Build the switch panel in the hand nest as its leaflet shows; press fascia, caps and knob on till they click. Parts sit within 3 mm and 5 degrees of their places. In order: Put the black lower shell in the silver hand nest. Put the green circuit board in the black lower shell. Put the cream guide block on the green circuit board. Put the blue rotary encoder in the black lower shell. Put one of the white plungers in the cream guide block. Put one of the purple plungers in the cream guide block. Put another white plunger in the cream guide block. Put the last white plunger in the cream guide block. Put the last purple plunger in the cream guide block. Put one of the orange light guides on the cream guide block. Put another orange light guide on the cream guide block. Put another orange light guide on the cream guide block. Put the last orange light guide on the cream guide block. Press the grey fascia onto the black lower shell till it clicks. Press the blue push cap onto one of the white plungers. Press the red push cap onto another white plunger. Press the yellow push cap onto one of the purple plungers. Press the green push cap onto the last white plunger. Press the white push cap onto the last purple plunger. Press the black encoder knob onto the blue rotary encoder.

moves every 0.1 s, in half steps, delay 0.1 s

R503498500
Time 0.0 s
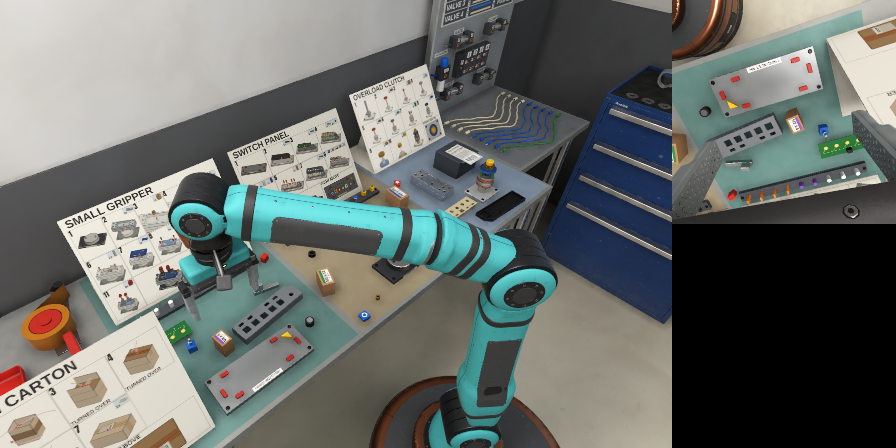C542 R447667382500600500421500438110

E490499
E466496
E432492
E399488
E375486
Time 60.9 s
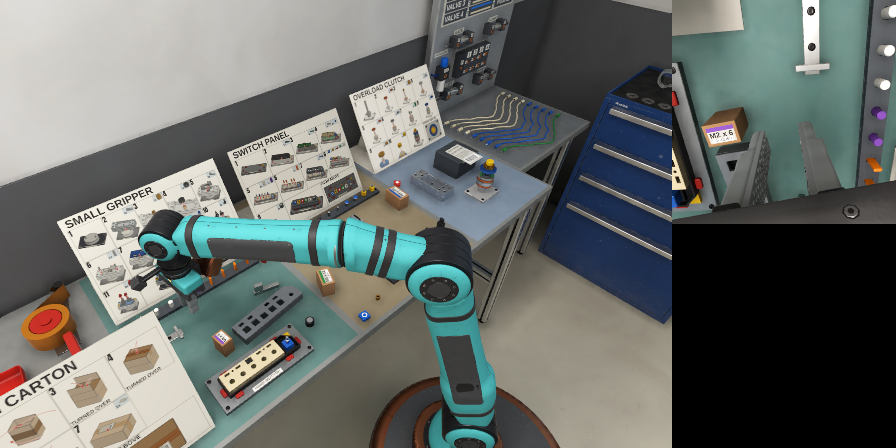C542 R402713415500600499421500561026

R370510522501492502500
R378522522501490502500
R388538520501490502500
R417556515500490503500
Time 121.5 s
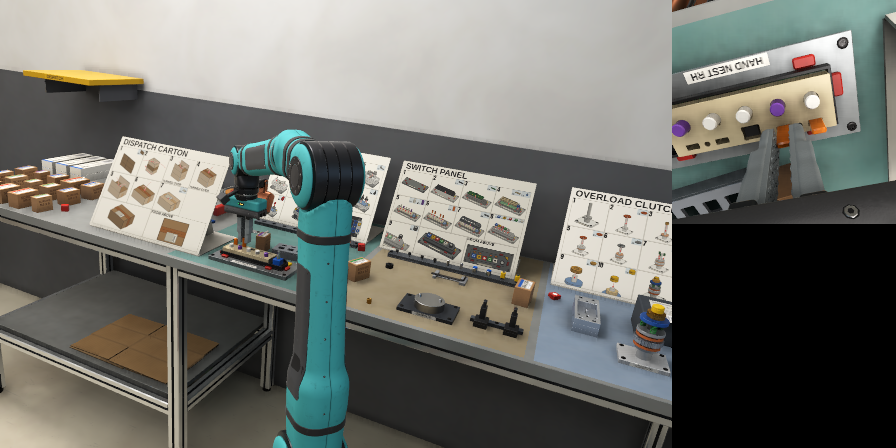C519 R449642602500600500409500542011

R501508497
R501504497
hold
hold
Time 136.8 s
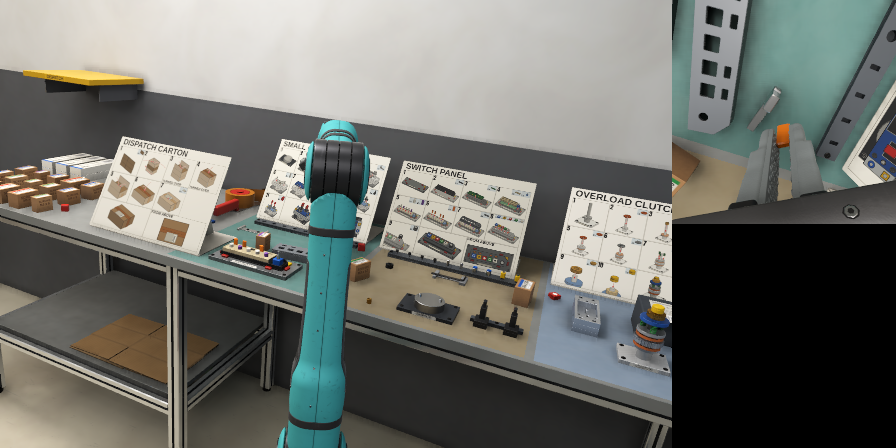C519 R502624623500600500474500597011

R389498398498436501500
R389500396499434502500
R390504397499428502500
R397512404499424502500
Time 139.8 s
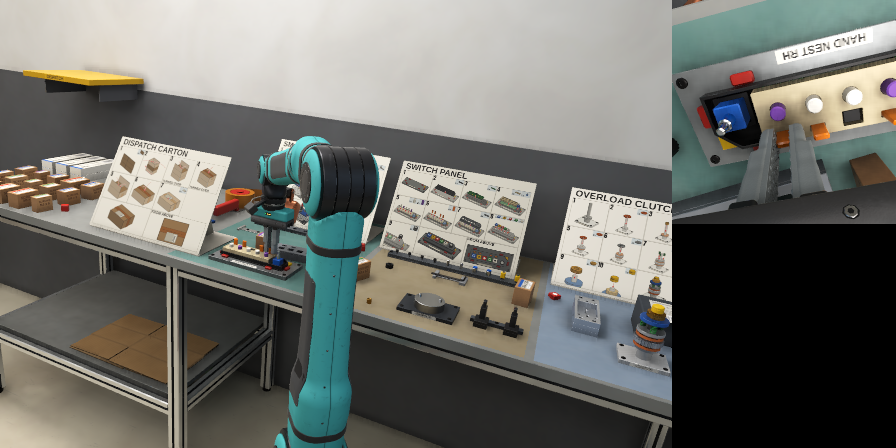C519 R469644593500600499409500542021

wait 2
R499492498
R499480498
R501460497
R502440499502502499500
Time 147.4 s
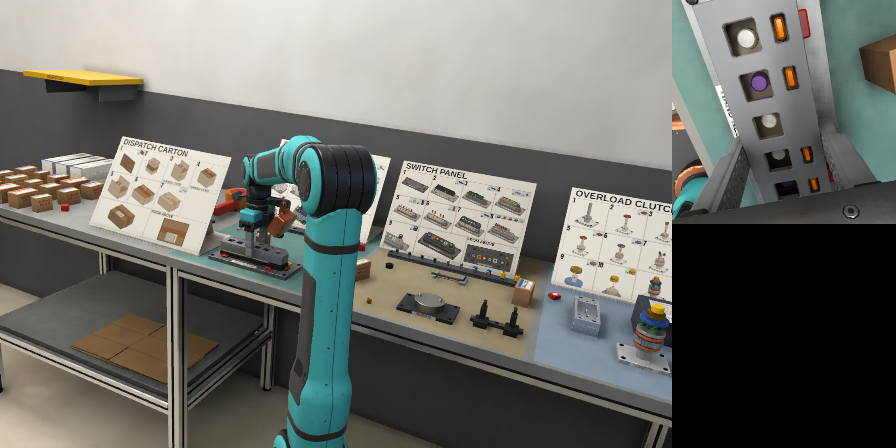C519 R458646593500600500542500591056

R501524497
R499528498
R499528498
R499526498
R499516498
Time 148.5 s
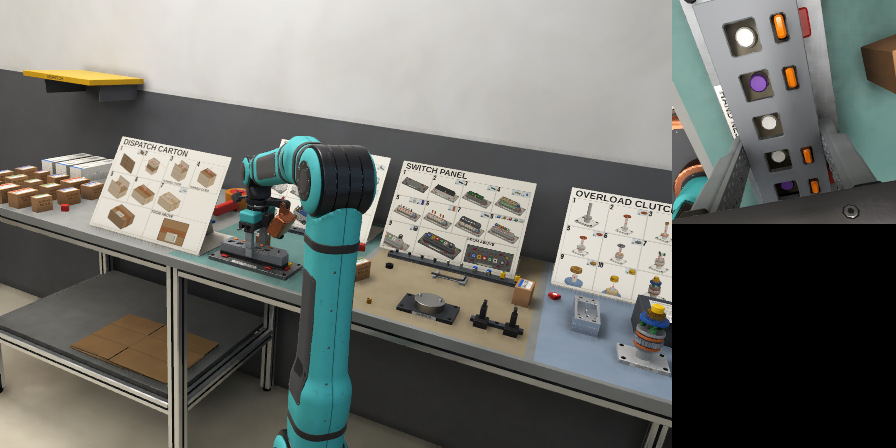C519 R458646593501600500542500591056

hold
hold
R499498498
R499504498
R499516498
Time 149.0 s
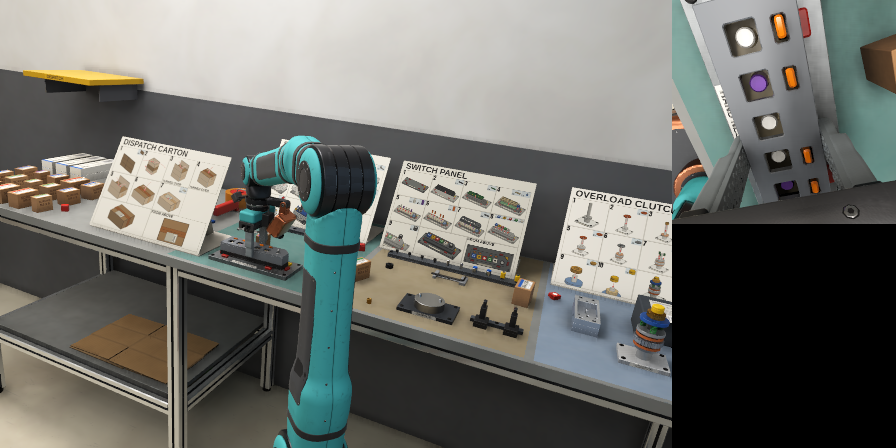C519 R458646593500600500542500591056

R499526498
R499532498
R499540498
R499542498
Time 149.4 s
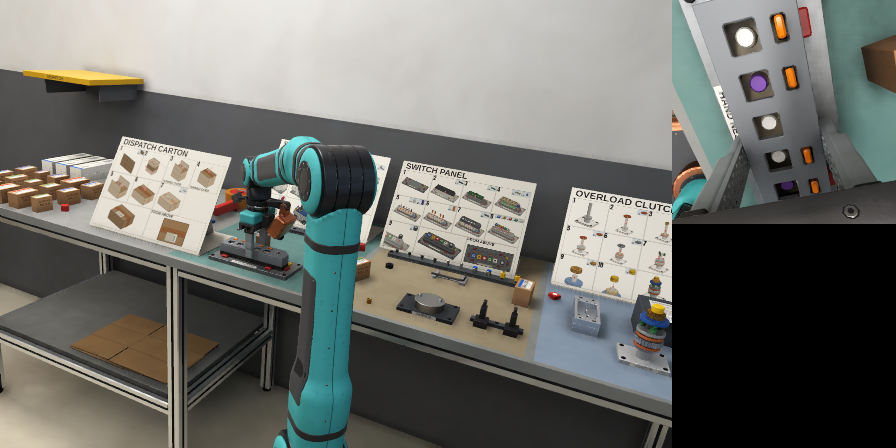C519 R458647593500600501542500591055

R499534498
R499516498499500498490
R499498498499500498490
R499486498500500500490
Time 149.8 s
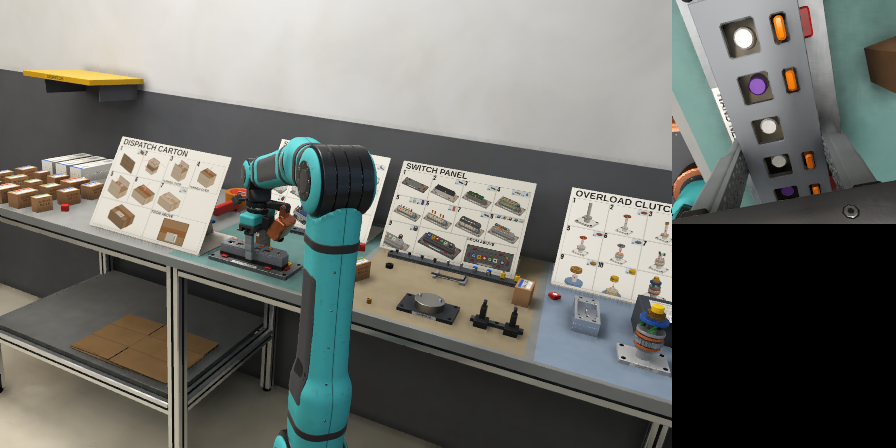C519 R458647593500600500542500591056

R499480498502500499490
R501478497502500499500
hold
R501492497
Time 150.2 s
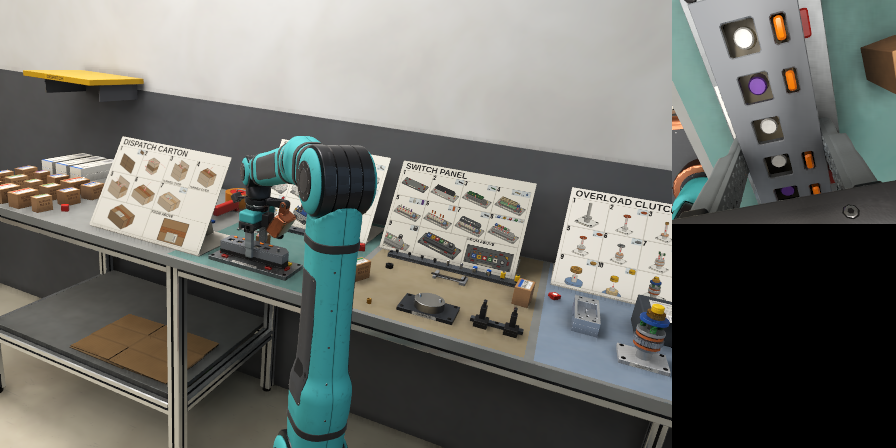C519 R458645593501600500542499591056

hold
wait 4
R501498497501498502500
R501500497
R501502497
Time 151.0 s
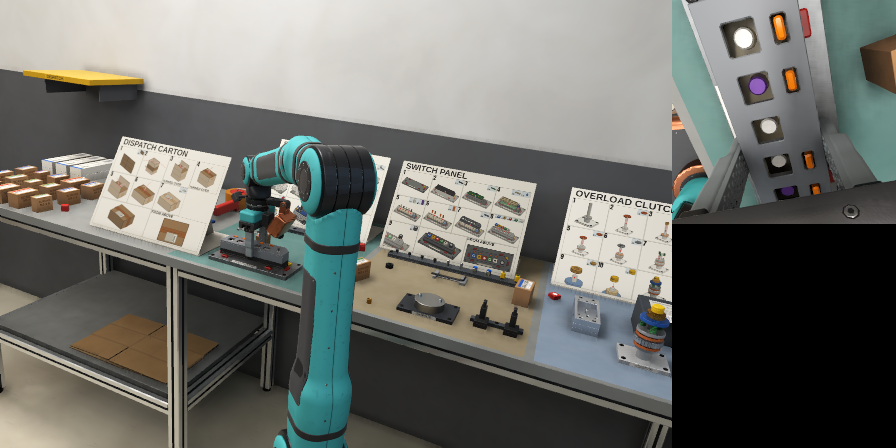C519 R458646593500600501542500591056

R501504497
R501506497
R499506498
R501504497
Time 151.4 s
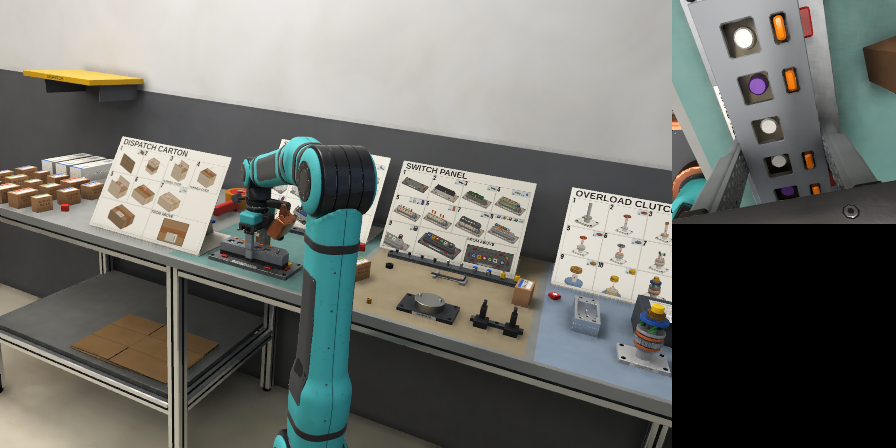C519 R458647593500600501542500591056

R501500497500500500500
hold
hold
R499498498500500500510
hold
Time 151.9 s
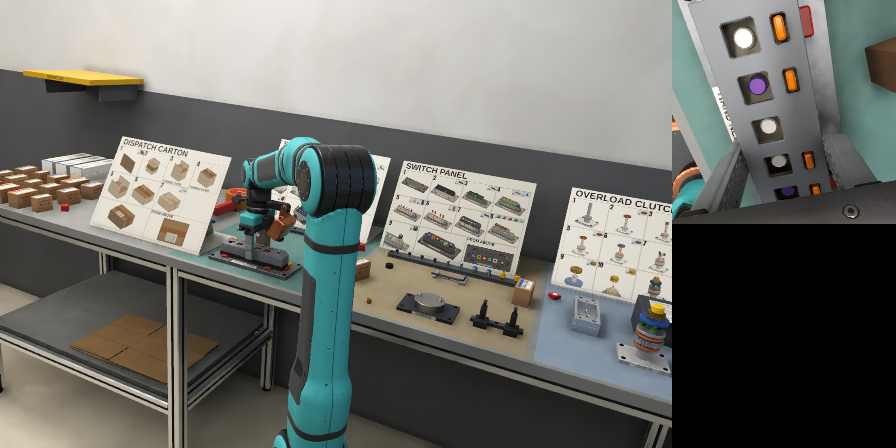C519 R458647593500600500542500591059

R501496497
R501486497
R501472497
R501448497
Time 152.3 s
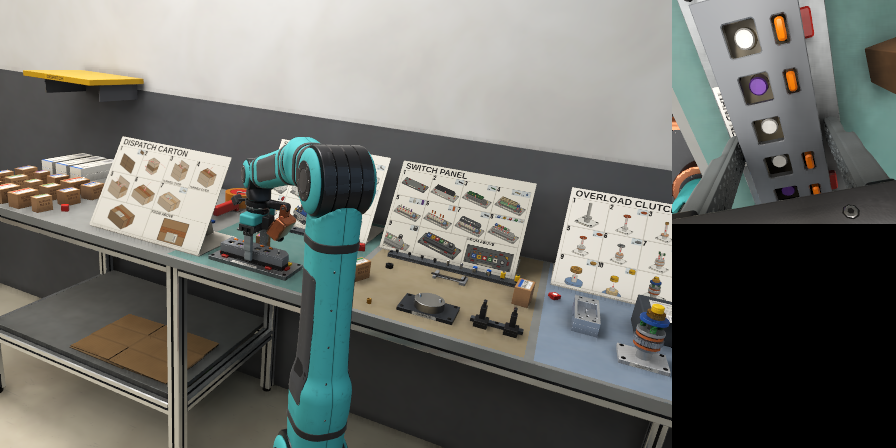C519 R458646593500600500542500591066

R503424497
R516406486502502504500
R532404474502502505472
R561422452503504507500
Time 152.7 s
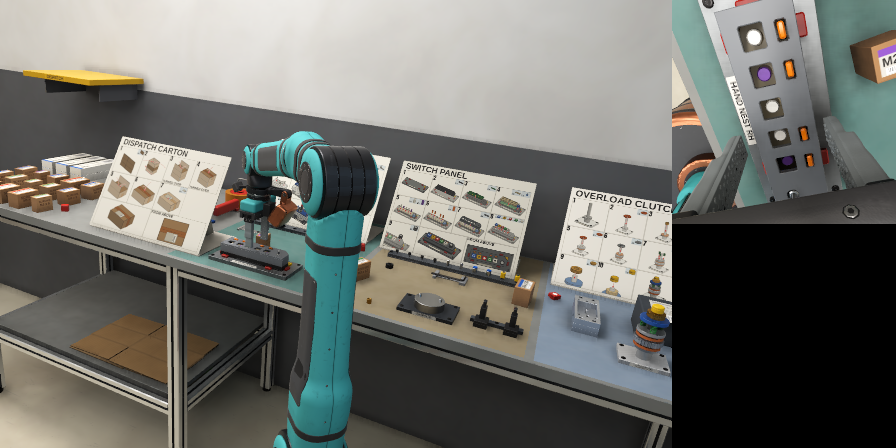C519 R459634592499600500542500591066

R584448434504504509500
R598474423504504509500
R603486419504504509500
R605492420504504507500
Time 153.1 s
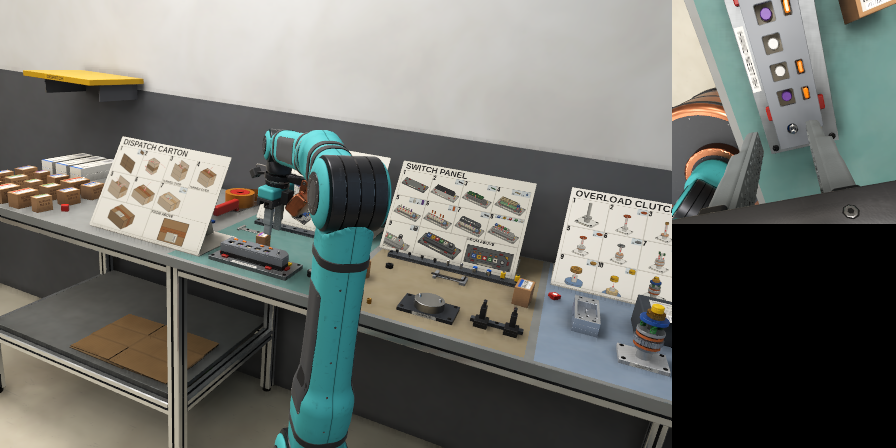C519 R474625581493600503544500590038

R607496418504504507500
R606498417504504504500
R607502419505504504500
R604506419503504505500
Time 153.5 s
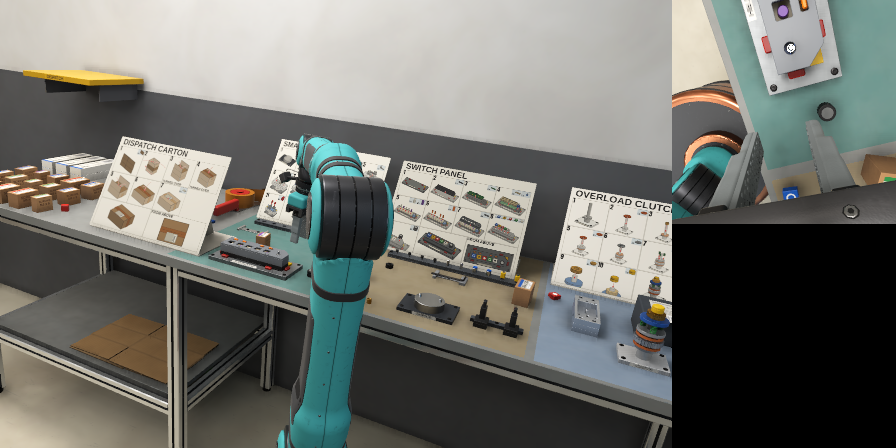C519 R493624567488599506546500589038

R603512421504504507500
R595530427504506507500
R581548436504506507500
R556562456
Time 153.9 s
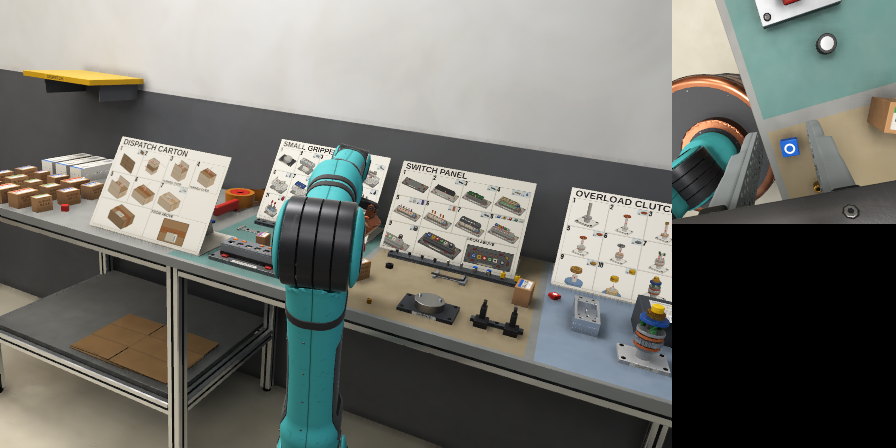C519 R511628554483598509549500587038

R530564476501502502500
R512548493
R503530498
hold
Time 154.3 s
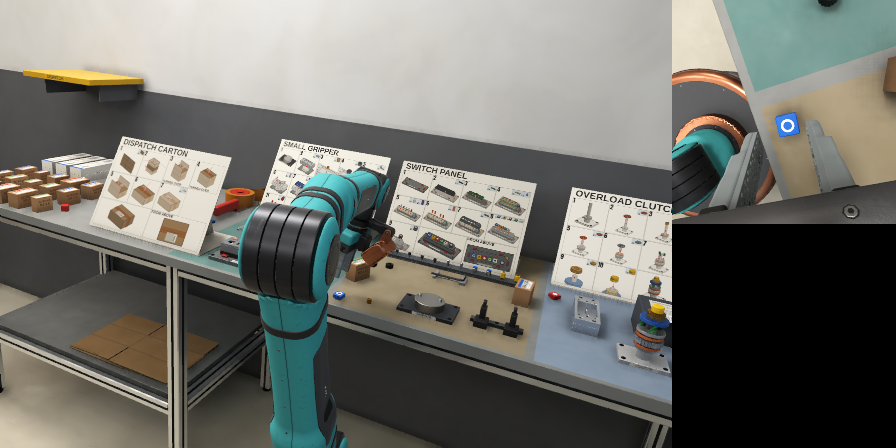C519 R516638549481598510550501587038

hold
hold
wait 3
R497500499
hold
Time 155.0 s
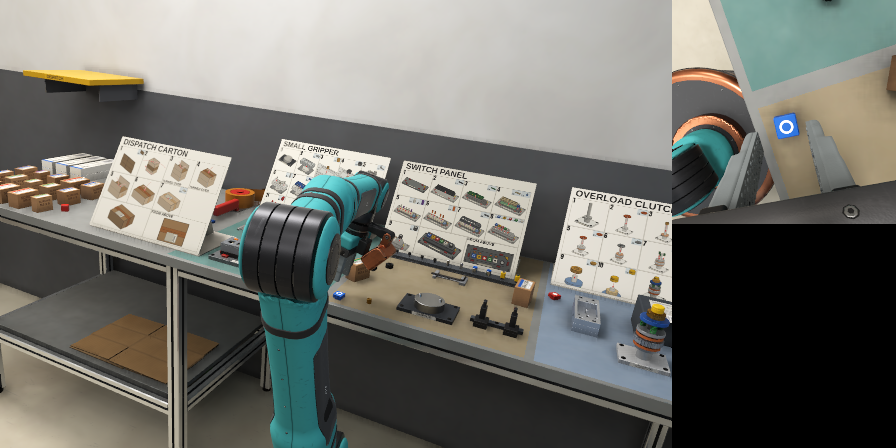C519 R516639549482598510550500587038

hold
hold
R500504500
R500512500
R499528498
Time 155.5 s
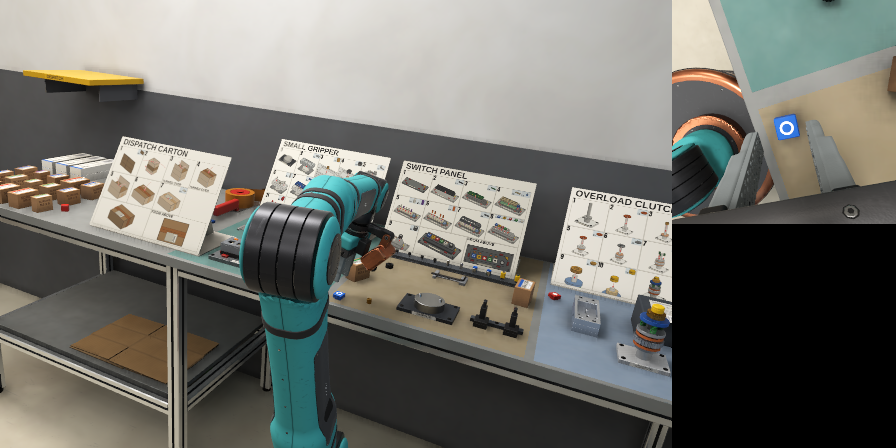C519 R516640549482598510550500587038

R501540497
R501548497
R501546497
R499534498
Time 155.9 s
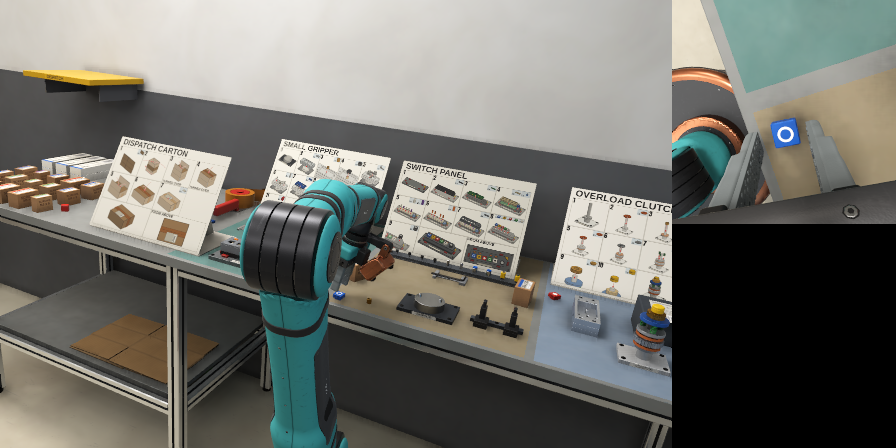C519 R516648549482598510550500587038

R499522498
R500510500
hold
R499502498
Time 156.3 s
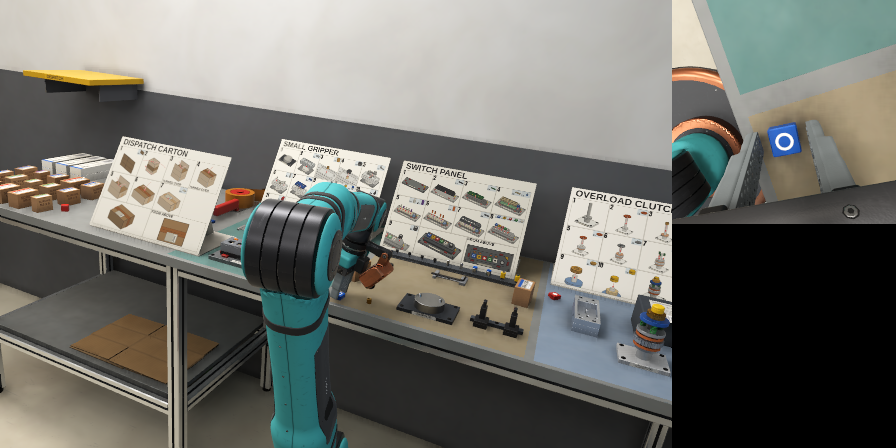C519 R516651549482598510550500587038

hold
R499500498502500499462
hold
hold
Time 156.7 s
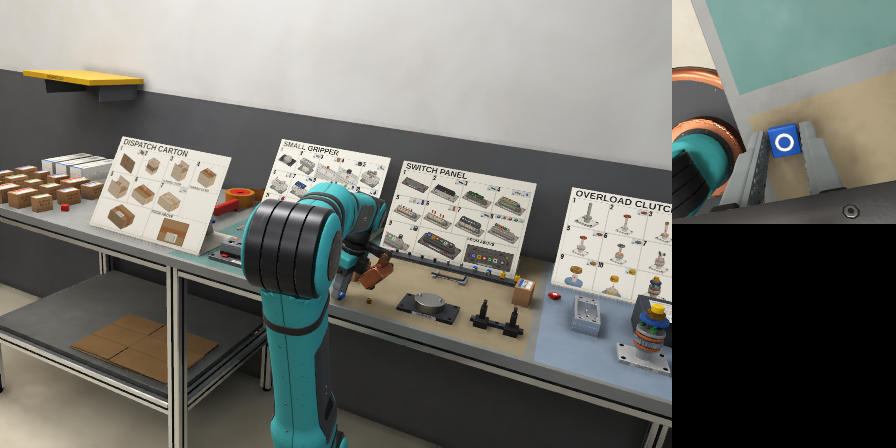C519 R516651549482598511550500587023

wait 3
R499488498
R499474498
R499448498
R498424501
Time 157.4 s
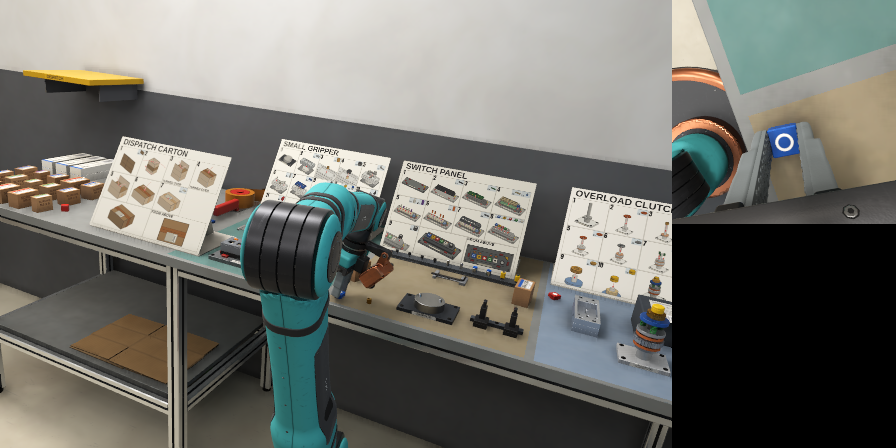C519 R516648549482598511550500587023

R488402507
R474392515
R449402532499498503500
R429422548499496503500
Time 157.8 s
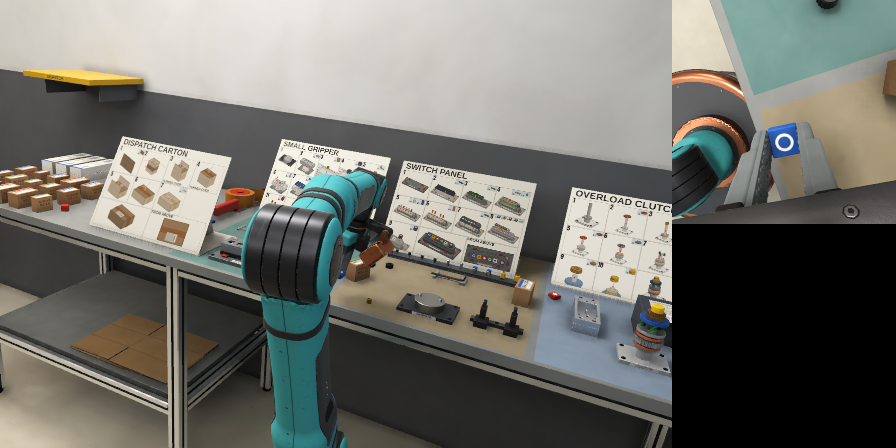C519 R514632551483598511550499587023

R407450563
R394470569501496502500
R387484572501496502500
R387492572501496502500
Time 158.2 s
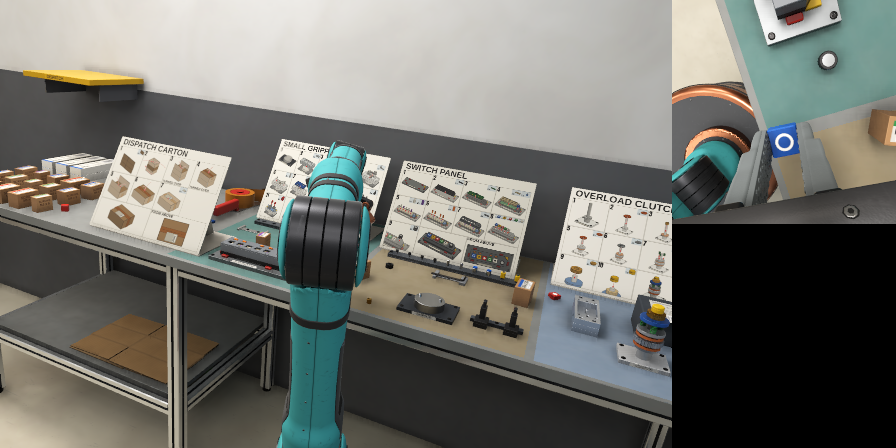C519 R498623562482598510548500588023

R387496573501496502500
R387498572
R387500573501496502500
R387500573
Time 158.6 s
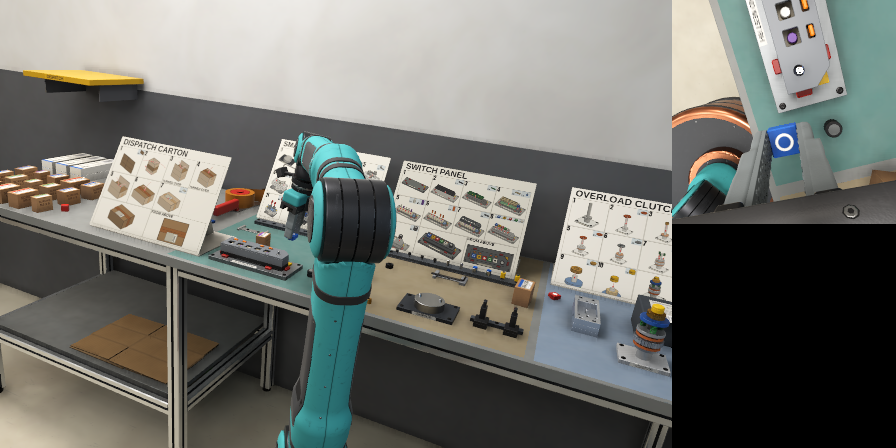C519 R478622575482598510546500589023

R387502573501496502500
R386504572
R387508573501496502500
R390516571
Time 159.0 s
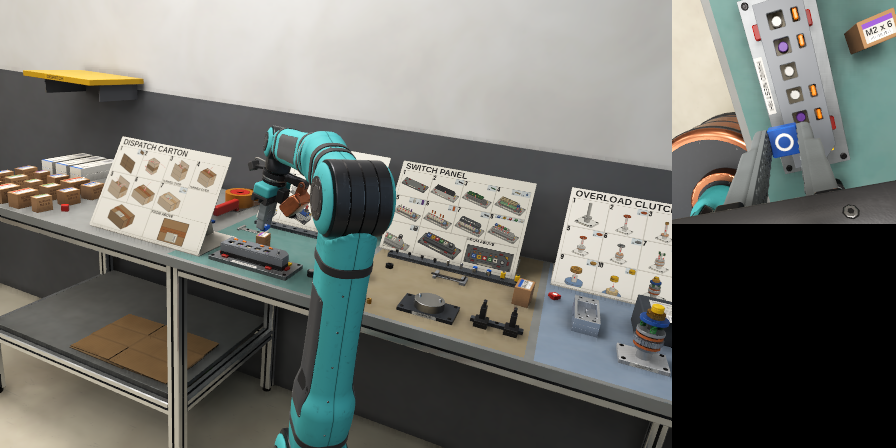C519 R458623588482598509545499589023

R401534565501496502500
R415552555501496502500
R444562536
R472564515
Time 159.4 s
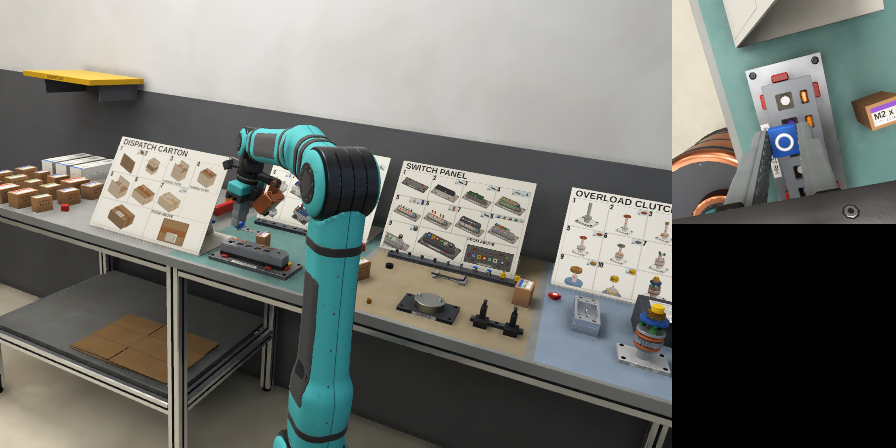C519 R440631600482598509542500591023

R492548502
R499528498501500502500
hold
hold
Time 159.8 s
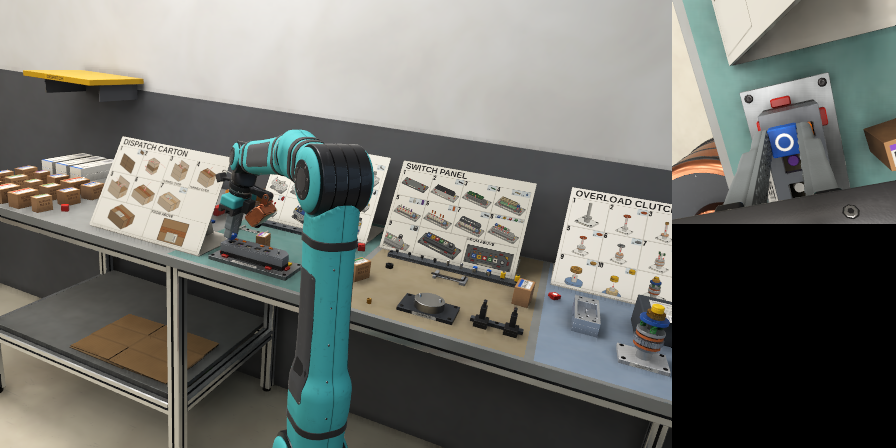C519 R439637600481598509542500591023

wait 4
R503498497
hold
hold
R501496497
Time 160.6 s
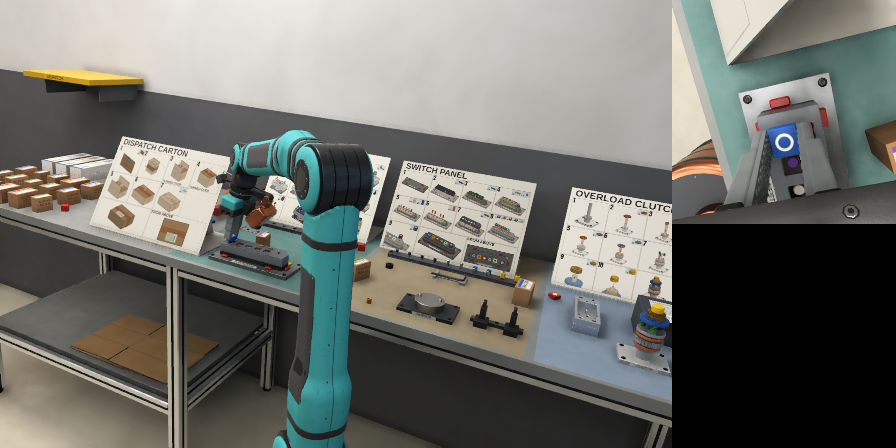C519 R439638600481598509542500591023

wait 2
R501498497
R501502497
R501508497
R501512497
